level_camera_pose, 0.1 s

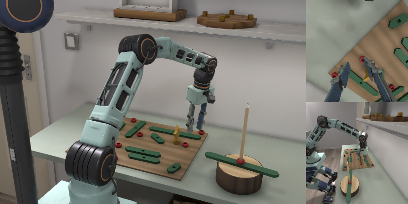R 182 637 1301, -7 99 9, -80 0 -61, 44. Base. Camera 746, 1 38 93, 100 -2 0
R546659575493599509420500439044 B500500500

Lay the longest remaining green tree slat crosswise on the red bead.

R545660581494600506431500428044
